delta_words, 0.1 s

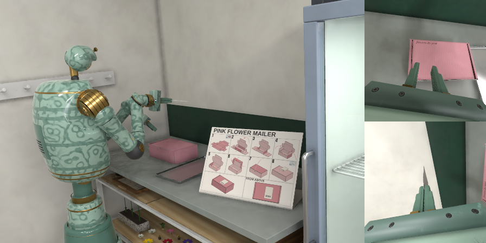R -96 280 2006, 79 15 59, -13 99 -7, 0. L -214 458 2130, 59 75 30, 45 1 -89, 28. Base. Camera 635, -2 20 98, 100 9 0

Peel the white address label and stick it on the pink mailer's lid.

R left 9 down 51 away 11 ccw 3 close 1 L right 12 down 2 away 25 tipnear 2 cw 8 tipleft 7 close 3
